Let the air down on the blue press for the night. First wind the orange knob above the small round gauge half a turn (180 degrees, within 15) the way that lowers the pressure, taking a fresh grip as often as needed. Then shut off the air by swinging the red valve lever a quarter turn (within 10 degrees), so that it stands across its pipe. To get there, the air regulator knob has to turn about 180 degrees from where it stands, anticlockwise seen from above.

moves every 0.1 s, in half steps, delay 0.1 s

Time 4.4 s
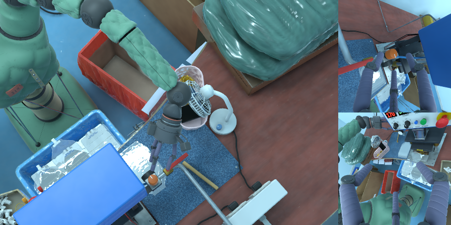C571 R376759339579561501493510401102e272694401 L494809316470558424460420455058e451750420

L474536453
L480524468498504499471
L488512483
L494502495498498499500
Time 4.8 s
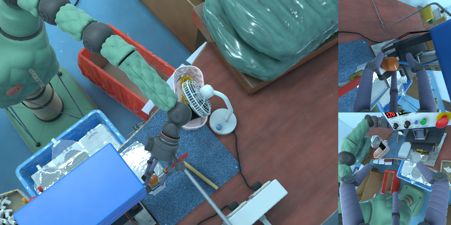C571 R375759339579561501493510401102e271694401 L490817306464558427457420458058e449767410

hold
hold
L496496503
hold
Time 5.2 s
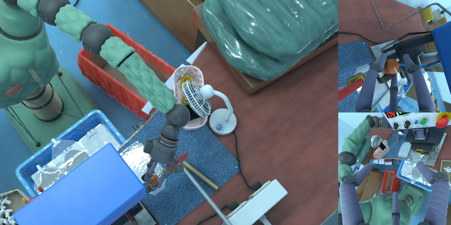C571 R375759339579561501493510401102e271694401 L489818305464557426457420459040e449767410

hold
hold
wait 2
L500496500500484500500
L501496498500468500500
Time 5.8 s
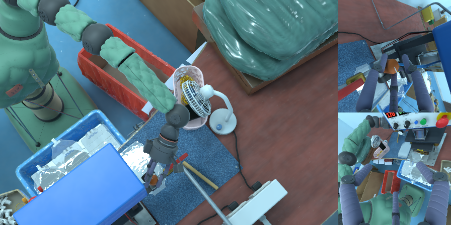C571 R375759339579561501493510401102e271694401 L489818305464558426457420458040e449767410

L501496498498454499500
L503496499500450500500
L503496499501450498500
L503496499501450498500
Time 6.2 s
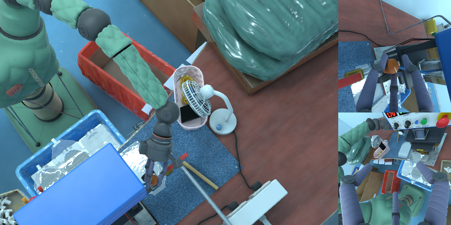C571 R375759340579561501493510401102e272694401 L489818305480557420467420451040e448752415

L503496499499448497500
L503496499499448497500
L503494499499448497500
L503494499499450497500
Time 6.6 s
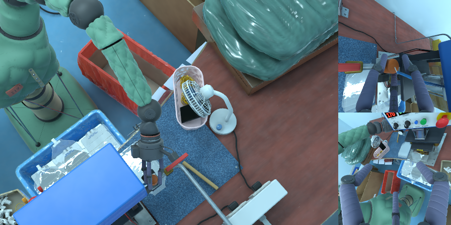C571 R375759339579561501493510401102e272694401 L490818305505557418483420443040e443741418

L503494499501458498500
L502496501501470498518
L502496501501482498500
hold
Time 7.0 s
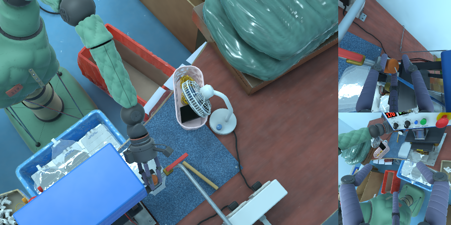C571 R375759339579561501493510401102e272694401 L491818305525558422498420440040e438738418

hold
hold
hold
hold
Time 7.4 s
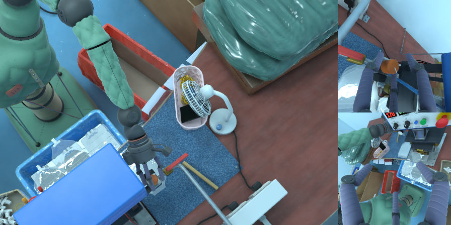C571 R375759339579561501493510401102e272694401 L491818305528558423500420440058e437738418

L497496501498512499500
L496496500498530499500
L495496502500544500500
L494498504500550500500
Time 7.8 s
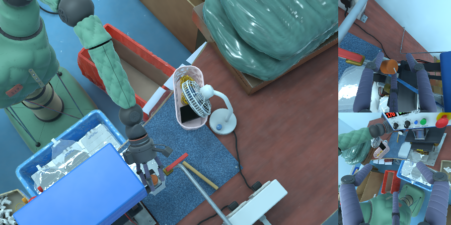C571 R375759339579561501493510401102e272694401 L491818304524557421496420440058e438738418

L493500505500550500500
L493498505500550500500
L496496504500550500500
L496496504500552500500
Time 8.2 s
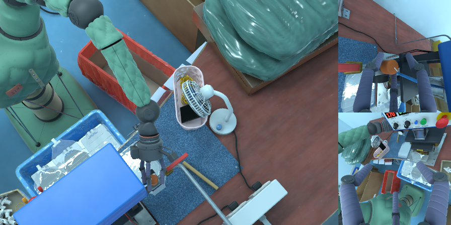C571 R375759339579561501493510401102e271694401 L490818304500557418479420444058e445742418

L496498504500552500500
L496498504500550500500
L496496504499542502500
L495498506499532502471
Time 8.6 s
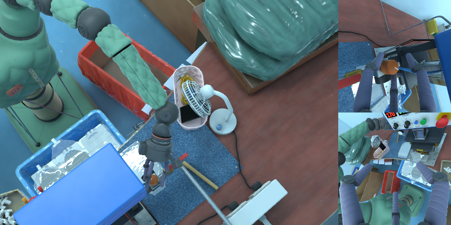C571 R375759339579561501493510401102e271694401 L490818305476558422463420453058e448754414

L495498506500520500500
L494496504500508500500
L495496502500500500500
L496494503500494500500
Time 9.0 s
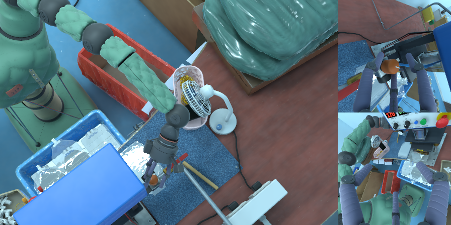C571 R375759339579561501493510401102e271694401 L489818305464558427457420458056e449766410

L498496499500482500500
L501494498498466499500
L501494498498454499500
L503494499498450499500
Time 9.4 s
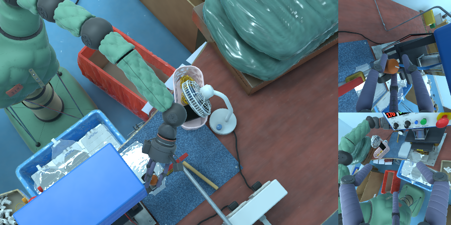C571 R375759340579561501493510401102e271694401 L489818305470558424461420455040e449759413

L503494499500450500500
R497498501 L503494499501448498500
L503494499501448498500
L503494499499448497500
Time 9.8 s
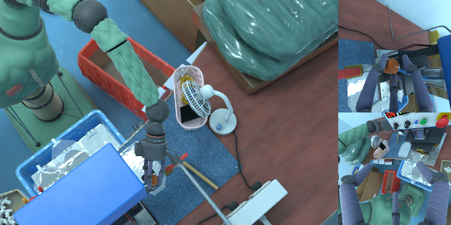C571 R375759339579561501493510401102e272694401 L490818305494557418476420445040e446745417

L503494499499450497500
L503494499499450497500
L503494499501460498500
L502494501501472498518
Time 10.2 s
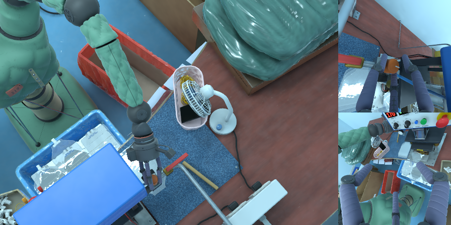C571 R375759340579561501493510401102e272694401 L490818305518557420493420441040e441738418

L500494500501486498500
hold
hold
hold
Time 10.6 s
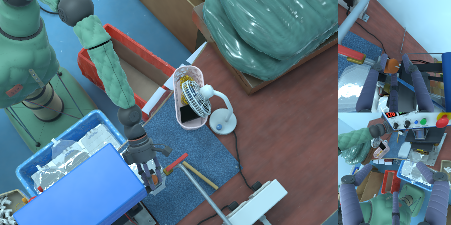C571 R375759339579561501493510401102e271694401 L491818305528558423500420440044e437738418

hold
hold
L499498502498512499500
L497496501498528499500
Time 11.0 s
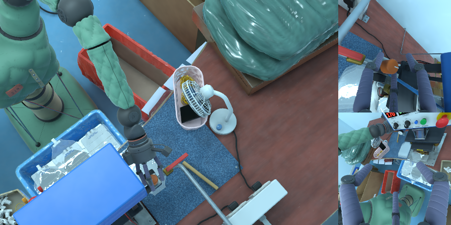C571 R375759339579561501493510401102e271694401 L491818304528558423500420440058e437738417

L496498503500544500500
L494498504500550500500
L493500505502552501500
L493498505500550500500
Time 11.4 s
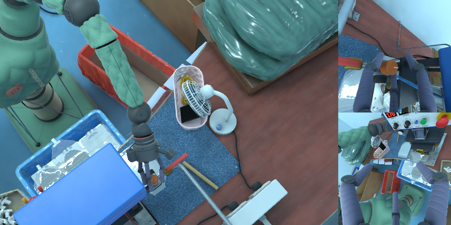C571 R375759339579561501493510401102e271694401 L491818304512557419487420441058e442739418

L495496506500550500500
L493498505500550500500
L496498504500550500500
L496498504500550500500
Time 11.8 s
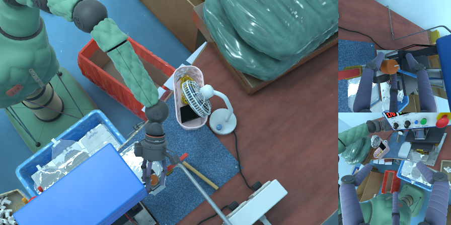C571 R375759339579561501493510401102e271694401 L490818305488558419471420447058e447747417

L496496503499544502500
L496498504499534502471
L495498506
hold
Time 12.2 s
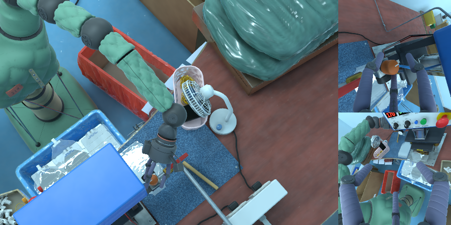C571 R375759339579561501493510401102e271694401 L490818305467558425458420457058e449763411

L496494504500500500500
L496494503500494500500
L498494499500482500500
L499494497498466499500
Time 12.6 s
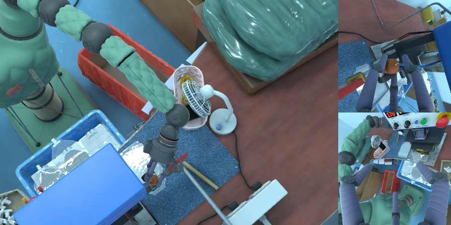C571 R375759340579561501493510401102e271694401 L489818305465558426457420458040e449765410

L501494498498456499500
L501494498498450499500
L501494498501448498500
L501494498501448498500
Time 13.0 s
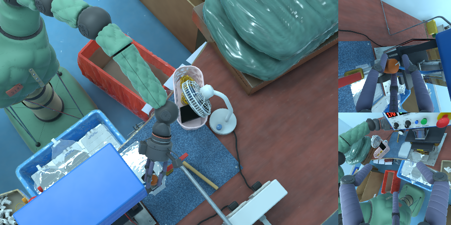C571 R375759340579561501493510401102e271694401 L490818305481557420468420450040e448750416

L501494498501450498500
L501494498499450497500
L503494499499450497500
L503494499499450497500
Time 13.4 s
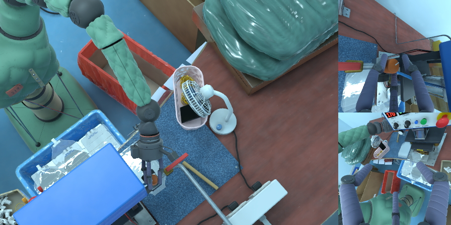C571 R375759340579561501493510401102e272694401 L490818305506558418484420442040e444740418

L503494499499460497500
L501494498501472498500
L500494500501484498500
hold
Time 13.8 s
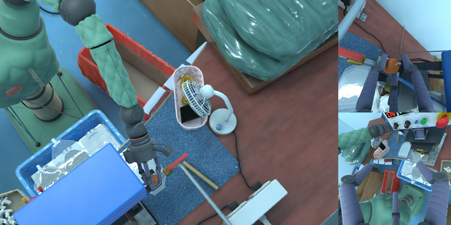C571 R375759339579561501493510401102e272694401 L491818305526557422499420440040e439737418

hold
hold
hold
hold
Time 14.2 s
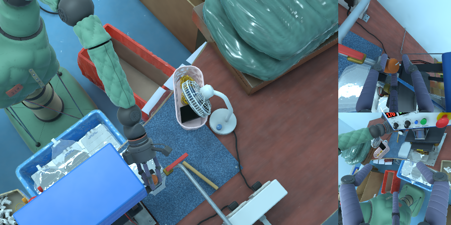C571 R375759339579561501493510401102e271694401 L491818305528558423501420440040e437737418

L498494499499500497518
hold
hold
L500496500
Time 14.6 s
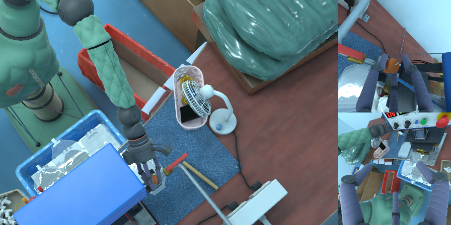C571 R375759339579561501493510401102e271694401 L491818305528558423501420440041e437738418

hold
hold
hold
L499496502500512500500
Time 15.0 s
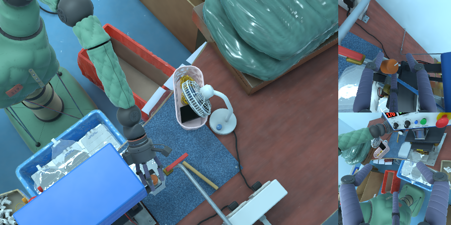C571 R375759339579561501493510401102e271694401 L491818304529557423500420440058e437738417

L496496503500526500500
L495496502500538500500
L494500504500544500500
L494498504500546500500
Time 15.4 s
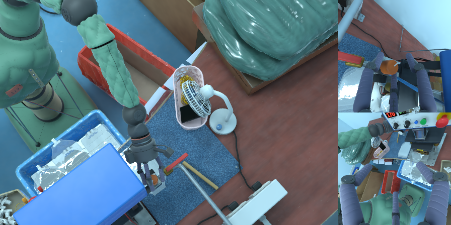C571 R375759339579561501493510401102e271694401 L491818304520557420493420441058e441737418

L495498506500546500500
L493496505500546500500
L496498504500546500500
L494498504500548500500
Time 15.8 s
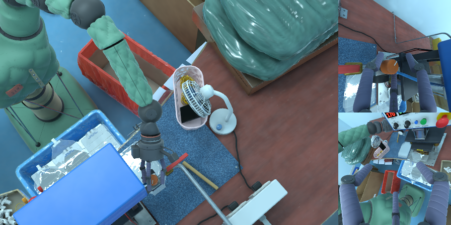C571 R375759339579561501493510401102e271694401 L490818305498557418477420445058e446742418

L496498504499548502500
L496498504499540502500
L496496504500528500471
hold
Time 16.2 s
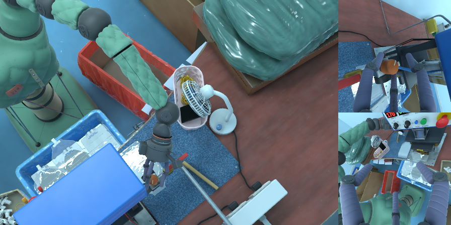C571 R375759339579561501493510401102e271694401 L489818305475557422463420453058e449754414

L496494503
L498496504500498500500
L499496502500496500500
L499496502500486500500
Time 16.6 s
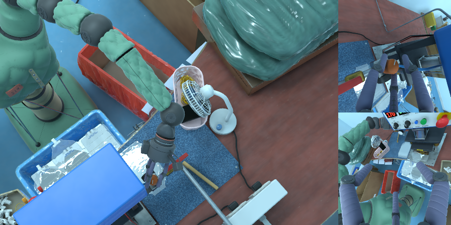C571 R375759339579561501493510401102e271694401 L489818305471558424460420455040e449758413

L500496500498472499500
L500496500498460499500
L502496501498456499500
L502496501500456500500
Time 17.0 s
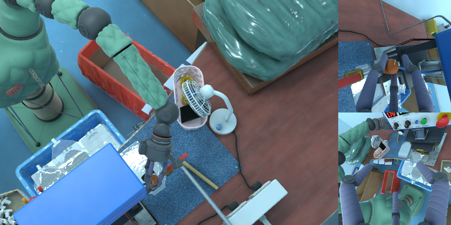C571 R375759340579561501493510401102e271694401 L489818305481557420467420450040e448751415

L502496501500456500500
L502496501501454498500
L502496501501454498500
L502494501501454498500
